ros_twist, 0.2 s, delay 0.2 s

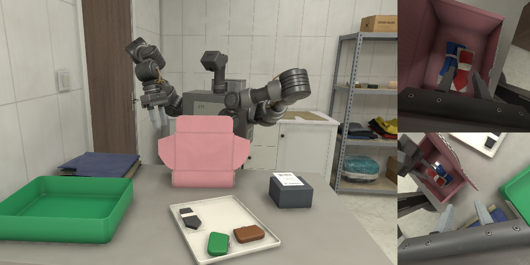R 529 -71 251, 2 26 -97, 100 -8 0, 46. L 402 80 73, 18 -38 -91, -90 -45 0, 40. Base. Camera 1454 500 504, -89 -39 -26, -40 91 2

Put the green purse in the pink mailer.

right_twist: {linear: {x: 0.000, y: 0.000, z: 0.000}, angular: {x: 0.00, y: 0.00, z: 0.00}}
right_gripper: {position: 0.046}
left_twist: {linear: {x: 0.001, y: 0.132, z: 0.228}, angular: {x: 0.07, y: 0.00, z: 0.47}}
left_gripper: {position: 0.040}
cmd_vel: {linear: {x: 0.000, y: 0.000}, angular: {z: 0.00}}
